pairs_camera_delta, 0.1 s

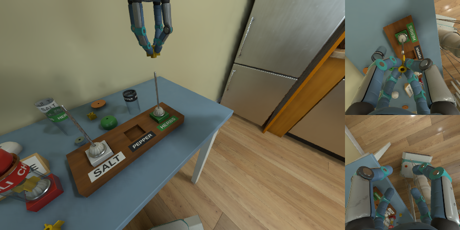R 355 -144 168, 0 75 66, -40 60 -69, 49, tips 0 -31 123, 32 0 123, 0 31 123, -32 0 123. L -46 -155 262, 0 75 66, 93 25 -28, 8, tips 0 11 123, 11 0 123, 0 -11 123, -11 0 123. Base. Head -13 42. Camera 1130, 0 -74 -67

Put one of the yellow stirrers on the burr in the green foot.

R: position x=+0 y=+0 z=+0 grip=+1 thumb thumb_x=+0 thumb_y=+0 thumb_z=+0 index index_x=+0 index_y=+0 index_z=+0 middle middle_x=+0 middle_y=+0 middle_z=+0 ring ring_x=+0 ring_y=+0 ring_z=+0 | L: position x=+1 y=+12 z=+10 grip=-8 thumb thumb_x=+0 thumb_y=-11 thumb_z=-6 index index_x=-16 index_y=+0 index_z=-9 middle middle_x=+0 middle_y=+17 middle_z=-10 ring ring_x=+17 ring_y=+0 ring_z=-10 | base forward=+0 left=+0 turn_left=+0.0 | head pan=+0.0 tilt=-0.2
